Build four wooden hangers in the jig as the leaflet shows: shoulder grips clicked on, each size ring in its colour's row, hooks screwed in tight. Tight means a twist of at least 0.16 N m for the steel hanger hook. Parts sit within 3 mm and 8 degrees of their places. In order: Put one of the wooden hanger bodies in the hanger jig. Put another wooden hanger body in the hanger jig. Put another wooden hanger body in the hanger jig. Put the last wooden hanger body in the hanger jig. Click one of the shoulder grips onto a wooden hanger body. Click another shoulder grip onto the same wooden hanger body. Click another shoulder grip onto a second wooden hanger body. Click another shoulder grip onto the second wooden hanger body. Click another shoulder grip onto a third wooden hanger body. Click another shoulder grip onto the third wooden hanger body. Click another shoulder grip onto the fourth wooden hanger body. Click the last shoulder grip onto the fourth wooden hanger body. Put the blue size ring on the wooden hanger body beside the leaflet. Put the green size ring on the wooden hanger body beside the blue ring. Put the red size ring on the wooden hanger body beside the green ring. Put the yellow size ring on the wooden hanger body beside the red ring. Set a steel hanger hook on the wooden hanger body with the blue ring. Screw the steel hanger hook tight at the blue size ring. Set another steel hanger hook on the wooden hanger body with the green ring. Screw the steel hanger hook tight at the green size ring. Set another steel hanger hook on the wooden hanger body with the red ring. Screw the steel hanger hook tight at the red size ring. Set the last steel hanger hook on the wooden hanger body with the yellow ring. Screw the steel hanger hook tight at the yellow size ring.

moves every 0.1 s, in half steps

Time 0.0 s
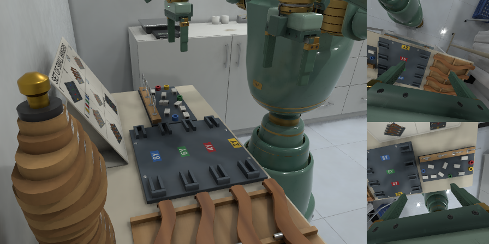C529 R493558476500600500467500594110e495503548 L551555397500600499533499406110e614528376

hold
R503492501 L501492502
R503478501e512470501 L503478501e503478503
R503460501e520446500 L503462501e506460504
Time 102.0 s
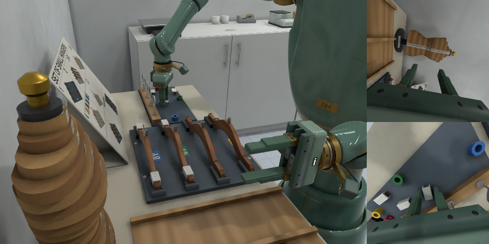C529 R479619500499600500477500403030e521520539 L523575345404500473500400501052e641568330

hold
R500500500500502500479
hold
hold
hold
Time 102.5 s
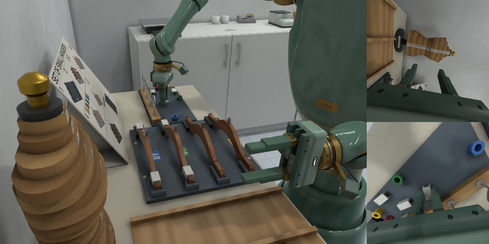C529 R479619500499600500476500403017e521520539 L523575345404500473500400501052e641568330

hold
hold
R500484500
R502470495
R513460470500508500500
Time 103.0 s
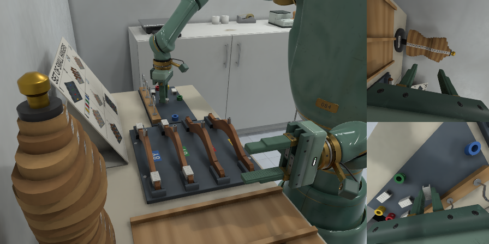C529 R479616499499600500477499403017e522519540 L523575345404500473500400501052e641568330

R525456440500518500500
R533460414501524497500
R539466398501528497500
R543468392500530500500e462508460
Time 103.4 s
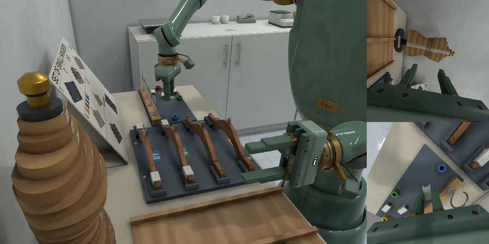C529 R486607482500600500460500408017e519520537 L523575345404500473500400501052e641568330

R541468393500532500500e458508451
R540466391499532498500
R545468391499532498500
R543466392500530500500
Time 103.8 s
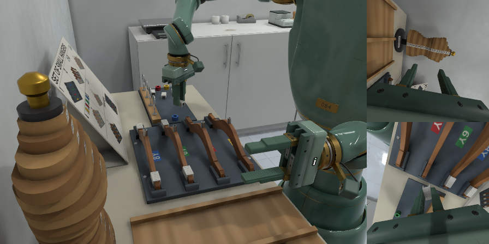C529 R494601461500600500442500419017e509522525 L523575345404500473500400501052e641568330

R543468392500530500500
R543470392500532500500
R542472390499532498500
R542480390497532499500
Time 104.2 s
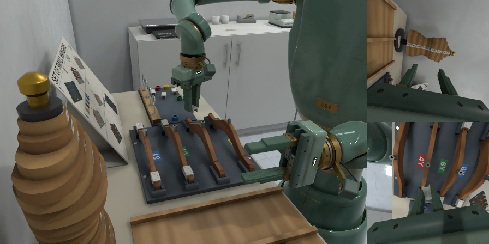C529 R504593433500600500422500437017e500523504 L523575345404500473500400501052e641568330

R543492388498532501500
R542510390498532501500
R541526393498530501500
R539538398498530501500
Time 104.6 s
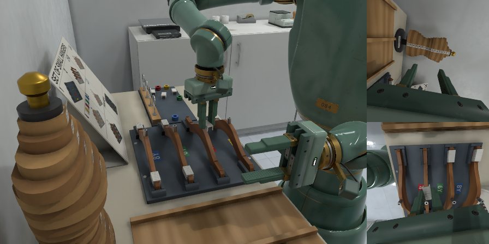C529 R513595409500600500410500457017e497525477 L523575345404500473500400501052e641568330

R536546406498530501500
R524546434497520499500
R516540462497512499500
R507532486
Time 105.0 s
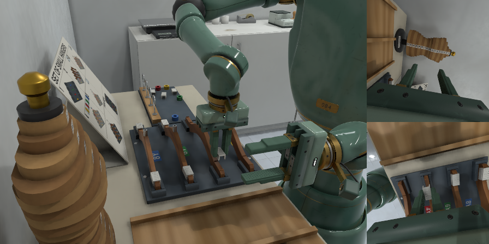C529 R519604393500600500404500473017e502532461 L523575345404500473500400501052e641568330

R501522497
R498510501
hold
R499500503
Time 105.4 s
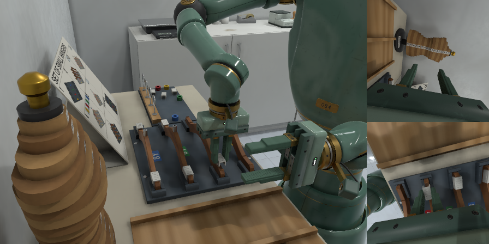C529 R519607393500600500404500473017e502534460 L523575345404500473500400501052e641568330

hold
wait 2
R501502502
R500506500
R498510501
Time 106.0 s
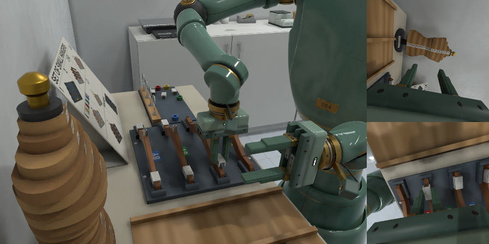C529 R519608393500600500404500473017e502534461 L523575345404500473500400501052e641568330

R498512501500502500500
R500514500
R502518499
R501520502
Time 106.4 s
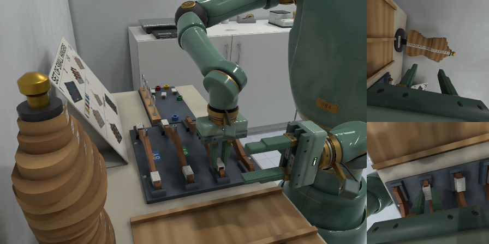C529 R519612393500600500403500474017e503536460 L523575345404500473500400501052e641568330

R501520502
R501518502
R501524502
hold
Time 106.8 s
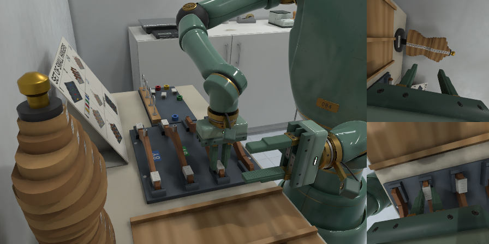C529 R519613393500600500403500474017e503537460 L523575346404500473500400501052e641568330

hold
R501518502
R501512502
R501506502
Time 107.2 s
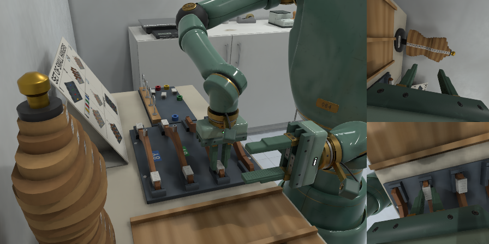C529 R519613393500600500403500474018e503537460 L523575346404500473500400501052e641569330

R501502502
hold
R500500500
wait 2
R501500502500500500512
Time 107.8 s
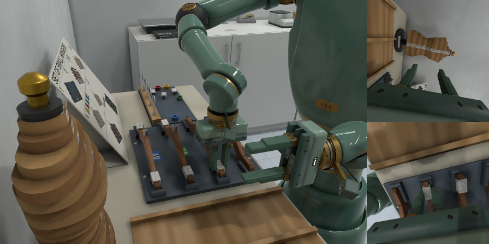C529 R519613393500600500403500474018e503537460 L523575345404500473500400501052e641568330

hold
R500500500
hold
R501490502
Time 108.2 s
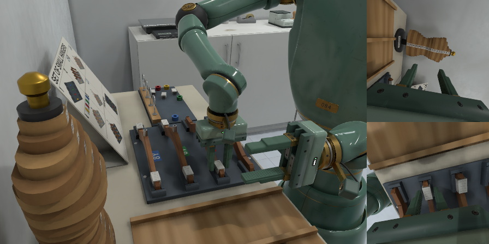C529 R519613393500600500403500474030e503537460 L523575345404500473500400501052e641568330

R500474504
R492456521
R481442550501504502500
R473436576501506502500
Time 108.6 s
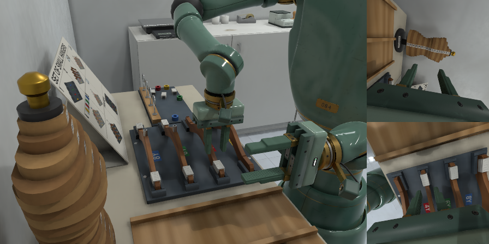C529 R517604398499600500403499475030e500531466 L523575345404500473500400501052e641568330

R468440594500506500500
R466452604500508500500
R464470609502508499500
R464488613502508499500
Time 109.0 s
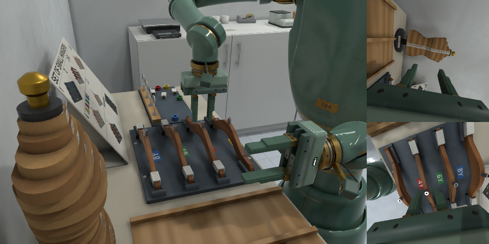C529 R508594423499600499402499481030e497523490 L523575345404500473500400501052e641568330

R463502616502508499500
R462510614502508499500
R463514616502508499500
R463518616502506499500
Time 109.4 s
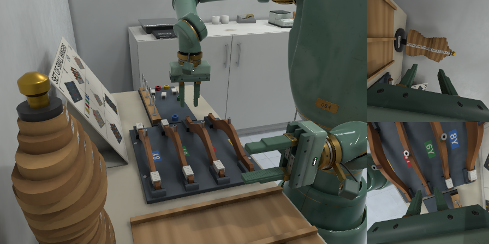C529 R500596448499600499401499487030e504522515 L523575345404500473500400501052e641568330

R461518617502506499500
R461518615500508500500
R464518613500508500500
R463518616500508500500
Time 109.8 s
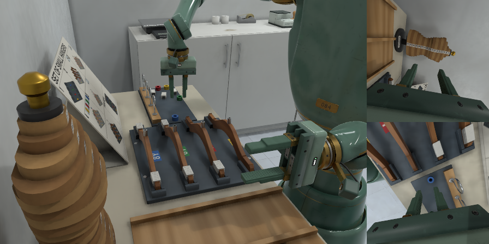C529 R492600474500600499400500492030e517519535 L523575345404500473500400501052e641568330

R463516612501508502500
R462516614503508501500
R464518613502508499500
R463518612500508500500
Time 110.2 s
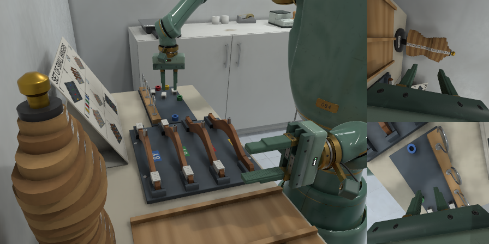C529 R484604500500600500400500499030e527515545 L523575345404500473500400501052e641568330

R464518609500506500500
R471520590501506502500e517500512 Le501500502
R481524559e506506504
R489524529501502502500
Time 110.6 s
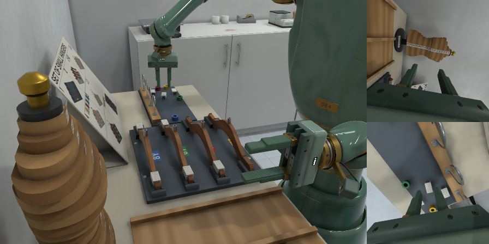C529 R478609517499600500400499502030e531514547 L523575345404500473500400501052e641568330

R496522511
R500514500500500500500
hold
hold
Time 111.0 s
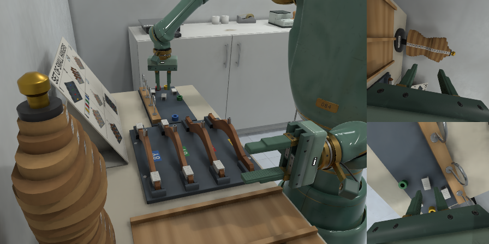C529 R478612517499600500400500502030e530515547 L523575345404500473500400501052e641569330

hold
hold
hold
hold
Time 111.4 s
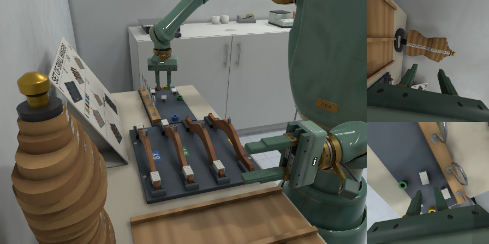C529 R478612517499600500400499502030e530515547 L523575345404500473500400501052e641568330

R502496490
R502494479500498500500
R502496481
R500502487500498500500
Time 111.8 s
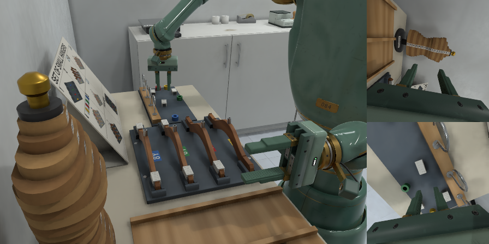C529 R478611514499600500400499501030e529515546 L523575345404500473500400501052e641569330

R501504493
hold
hold
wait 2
R501496482500496500500
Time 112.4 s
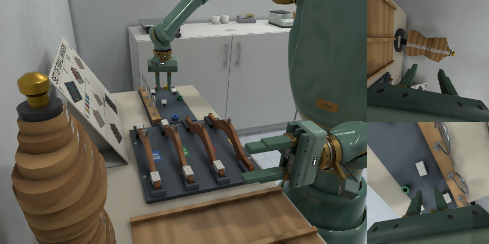C529 R478612513499600500400499501030e528515546 L523575345404500473500400501052e641569330

R502494462500492500500
R504494446500488500500
R505498438500488500500
R502502457500492500500
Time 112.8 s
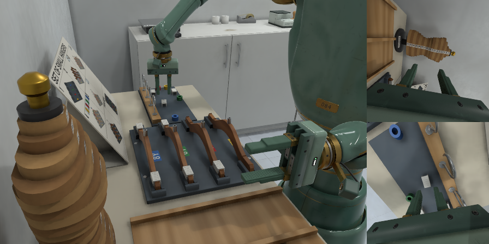C529 R479611504499600500400499494030e525517543 L523575345404500473500400501052e641569330

R502506481
R502504495500498500500
hold
hold
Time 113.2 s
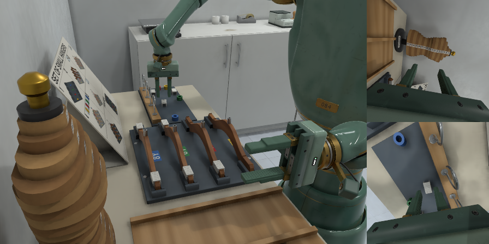C529 R479612500500600500400500491030e523518542 L523575345404500473500400501052e641569330

hold
hold
R500506500
R501514497
R501522497
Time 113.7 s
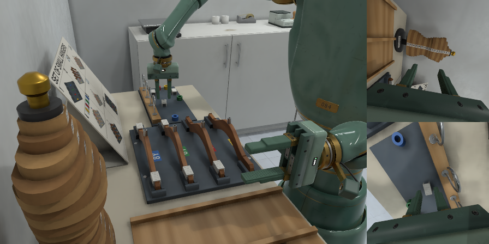C529 R479613499500600500400500491030e522518541 L523575345404500473500400501052e641569330

R500526500500502500500
R501522502
R502514499
R502508499
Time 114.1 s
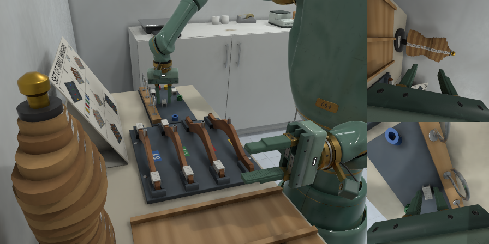C529 R479619499500600500400500492030e521520539 L523575345404500473500400501052e641568330

hold
hold
R500498500498500501479
hold
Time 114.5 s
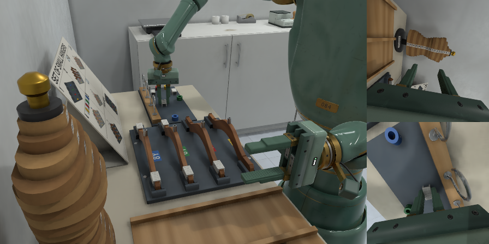C529 R479619499499600499400499492017e521520539 L523575345404500473500400501052e641568330

hold
hold
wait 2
R502486499
R504470494
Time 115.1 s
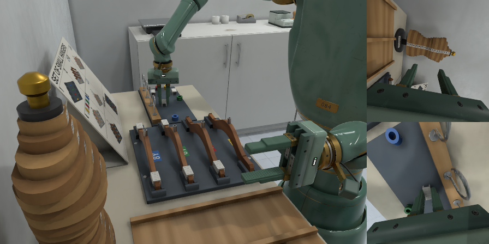C529 R479618499499600499400499492017e521519540 L523575345404500473500400501052e641569330

R517462470500496500500
R530464442500492500500
R541468417502490499500
R551474400502488499500
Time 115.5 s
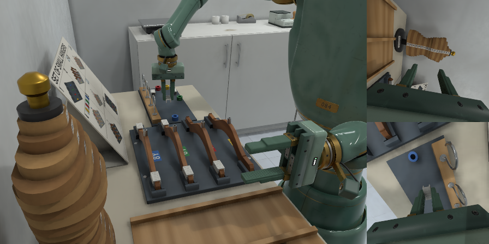C529 R485610487499600499401499487017e521519539 L523575345404500473500400501052e641569330

R554476393500488500500e462506460
R555478395497488499500e460510450
R553478396499488498500e456514443
R550484404499488498500e455510435
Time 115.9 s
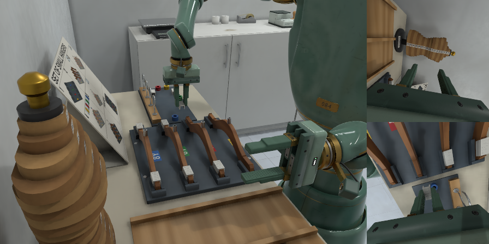C529 R497605464499600499403499478017e512521529 L523575345404500473500400501052e641568330

R535496429500492500500e466512445
R520510458500496500500e479510464
R510516482e491510480
R503516497
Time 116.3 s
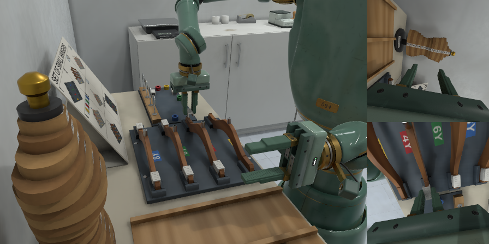C529 R502606453499600500404499474017e506523520 L523575345404500473500400501052e641568330

hold
R500502500
R500500500
hold
hold
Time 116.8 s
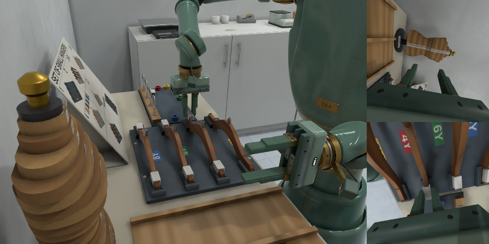C529 R502608453499600499404499474017e506524519 L523575345404500473500400501052e641568330

R502502499
R502504499
R502506499500498500500
R502510499
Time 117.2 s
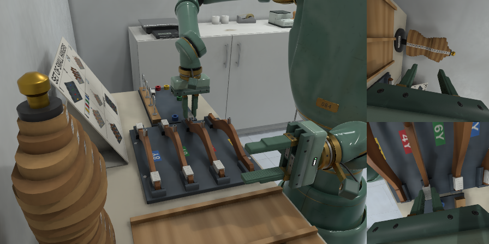C529 R502609453499600499404499473017e506524519 L523575345404500473500400501052e641568330

R500514500
R500516500
R500520500
R500520500
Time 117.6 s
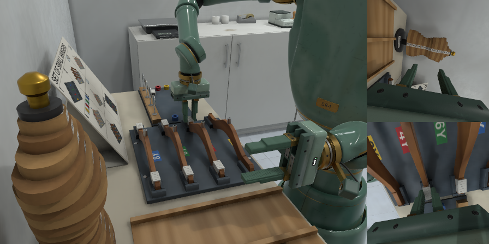C529 R502612452499600499404499473017e506526518 L523575345404500473500400501052e641568330

R500518500
R500520500
R500522500
hold
R500516500
